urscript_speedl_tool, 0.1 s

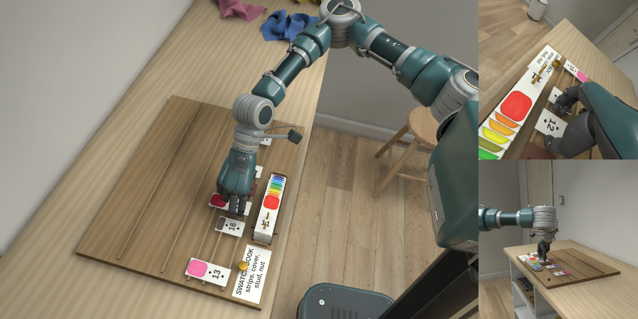R 59 768 533, 0 100 0, -27 0 -96, 42, tips 15 18 124, 24 75 125, 7 76 125, -10 41 66, -21 39 59. Base. Camera 815, 6 75 65, 100 -7 0

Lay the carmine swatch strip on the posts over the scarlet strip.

speedl(in_tool([0.003, -0.009, 0.051, 0.00, 0.00, 0.00]), a=5)
rq_move(144)
set_thumb([0.000, 0.000, 0.000])
set_index([0.000, 0.000, 0.000])
set_middle([0.000, 0.000, 0.000])
set_ring([0.000, 0.000, 0.000])
set_little([0.000, 0.000, 0.000])
set_base([0.000, 0.000, 0.00])
